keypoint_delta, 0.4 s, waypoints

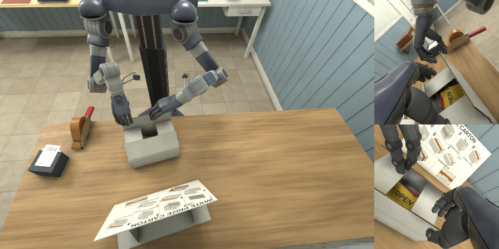R -261 738 506, 0 100 1, 32 1 -95, 32, tips 15 23 124, 21 70 125, 4 70 126, -12 70 121, -27 72 109. L -92 716 520, -22 97 -6, 95 23 20, 96, tips 15 12 123, 21 -105 124, 4 -106 125, -12 -107 122, -28 -103 103. Base. Camera 1745, 3 84 54, 100 -3 0

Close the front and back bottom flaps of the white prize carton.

R500527501499500500499500500t500500500m500500500r500500500l500501500 L525506516480502501495493492t500500500i500500500m500501500r500500500l500499500 B500500500
